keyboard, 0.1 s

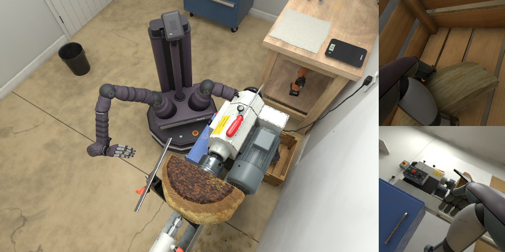R -387 1373 563, 92 34 -20, 33 -94 -10, 74, tips 15 -2 140, 21 86 141, 4 87 140, -13 87 136, -28 90 121. L 609 2012 767, -11 96 25, -38 -28 88, 46, tips 15 -1 141, 21 -69 140, 4 -56 138, -12 -60 135, -27 -70 121. Camera 2053, -3 88 48, 100 3 0

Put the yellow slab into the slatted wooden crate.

L> a1 f2 x14
